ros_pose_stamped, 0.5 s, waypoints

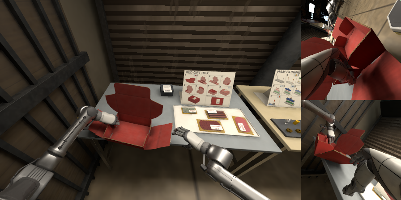R 516 -137 81, 40 43 -81, 55 58 59, 80, tips 11 3 134, 25 99 135, 6 99 135, -11 100 131. L 630 304 48, 49 -5 -87, 10 100 0, 0, tips 18 -43 122, 20 -57 123, 7 -49 66, -11 -47 60. Base. Head 5 41. Camera 137 6 728, 75 6 -66, 8 -100 0
right_pose: {position: {x: 0.5159, y: -0.1371, z: 0.0806}, orientation: {x: 0.352, y: 0.883, z: 0.290, w: 0.113}}
right_gripper: {position: 0.0803}
right_thumb: {thumb_x: 0.0108, thumb_y: 0.0027, thumb_z: 0.1338}
right_index: {index_x: 0.0247, index_y: 0.0991, index_z: 0.1354}
right_middle: {middle_x: 0.0063, middle_y: 0.0994, middle_z: 0.1353}
right_ring: {ring_x: -0.0113, ring_y: 0.0999, ring_z: 0.1312}
left_pose: {position: {x: 0.6297, y: 0.3039, z: 0.0484}, orientation: {x: 0.048, y: 0.966, z: -0.012, w: 0.254}}
left_gripper: {position: 0.0000}
left_thumb: {thumb_x: 0.0183, thumb_y: -0.0428, thumb_z: 0.1225}
left_index: {index_x: 0.0195, index_y: -0.0568, index_z: 0.1232}
left_middle: {middle_x: 0.0070, middle_y: -0.0494, middle_z: 0.0659}
left_ring: {ring_x: -0.0107, ring_y: -0.0467, ring_z: 0.0603}
base: {forward: 0.0000, left: 0.0000, turn_left: 0.000}
head: {pan: 0.082, tilt: 0.721}

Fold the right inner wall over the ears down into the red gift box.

right_pose: {position: {x: 0.5274, y: -0.0733, z: 0.1109}, orientation: {x: 0.294, y: 0.903, z: 0.297, w: 0.095}}
right_gripper: {position: 0.0804}
right_thumb: {thumb_x: 0.0107, thumb_y: 0.0033, thumb_z: 0.1336}
right_index: {index_x: 0.0248, index_y: 0.0992, index_z: 0.1353}
right_middle: {middle_x: 0.0063, middle_y: 0.0996, middle_z: 0.1353}
right_ring: {ring_x: -0.0113, ring_y: 0.0993, ring_z: 0.1312}
left_pose: {position: {x: 0.6297, y: 0.3038, z: 0.0456}, orientation: {x: 0.048, y: 0.967, z: -0.014, w: 0.251}}
left_gripper: {position: 0.0006}
left_thumb: {thumb_x: 0.0193, thumb_y: -0.0549, thumb_z: 0.1166}
left_index: {index_x: 0.0213, index_y: -0.0467, index_z: 0.1177}
left_middle: {middle_x: 0.0070, middle_y: -0.0484, middle_z: 0.0678}
left_ring: {ring_x: -0.0107, ring_y: -0.0462, ring_z: 0.0602}
base: {forward: 0.0002, left: 0.0000, turn_left: 0.000}
